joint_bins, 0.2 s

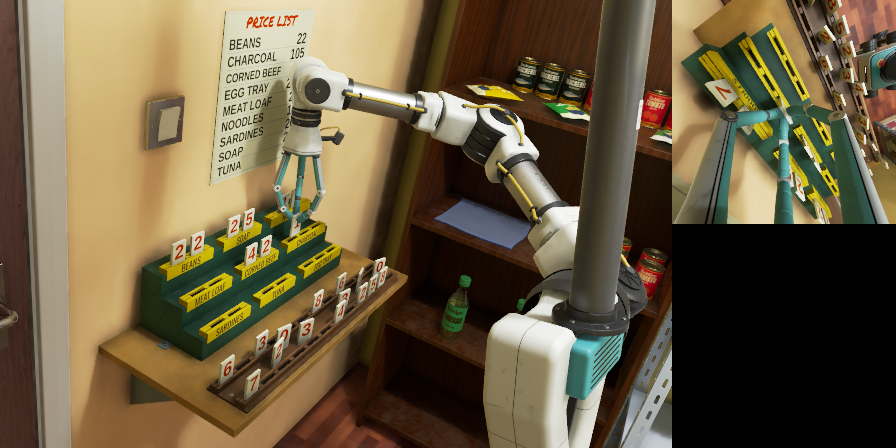R joints 126 30 -100 82 111 -97 -80, 698 -161 151, -5 -1 -100, -66 75 3, 1, tips 0 -6 198, 9 5 199, -5 2 199. Torso joints 182. Base. Camera -80 733 711, 54 -72 -43, -74 -65 17

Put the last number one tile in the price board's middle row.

128 127 128 127 128 128 127 7 128 128 128 128 128 128 128 128 128 128 128 128 128
